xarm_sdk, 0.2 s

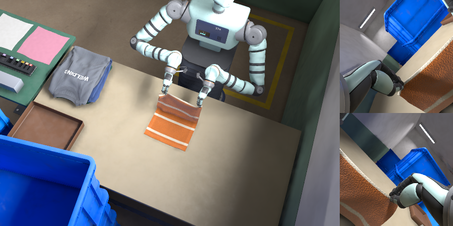R 459 -124 996, 41 0 -91, 91 0 41, 0, tips 12 34 103, 18 40 105, 4 34 103. L 458 79 995, 41 0 -91, -91 0 -41, 0, tips 12 -31 104, 17 -34 102, 3 -39 106. Base. Camera 1431 209 2671, -45 -14 -88, -37 93 5
right.set_servo_cartesian([458.6, -123.5, 996.0, 155.9, 0.0, 89.8])
right.set_gripper_position(0)
right.move_thumb(11.5, 33.6, 103.1)
right.move_index(18.0, 40.1, 104.9)
right.move_middle(3.7, 33.7, 102.7)
left.set_servo_cartesian([458.3, 78.6, 995.5, -155.8, -0.1, -90.0])
left.set_gripper_position(0)
left.move_thumb(11.8, -30.5, 103.7)
left.move_index(17.0, -34.1, 102.4)
left.move_middle(2.8, -39.5, 106.3)
base.move(0.0, 0.0, 0.0)

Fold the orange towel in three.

right.set_servo_cartesian([440.1, -123.2, 971.6, 154.9, -0.1, 89.8])
right.set_gripper_position(2)
right.move_thumb(16.0, 57.9, 89.8)
right.move_index(14.8, 19.8, 93.4)
right.move_middle(4.9, 28.9, 99.7)
left.set_servo_cartesian([439.7, 78.9, 972.2, -154.8, 0.0, -90.0])
left.move_thumb(16.6, -57.3, 90.8)
left.move_index(14.9, -20.0, 93.9)
left.move_middle(4.5, -28.7, 99.6)
base.move(-0.1, 0.0, 0.0)
